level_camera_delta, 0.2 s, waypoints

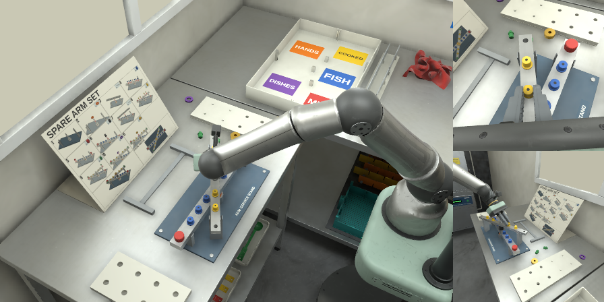R -32 965 862, -2 72 69, 100 0 3, 13. Camera 1089, 0 73 68, 100 0 0

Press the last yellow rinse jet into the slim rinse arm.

R500506500499500500487
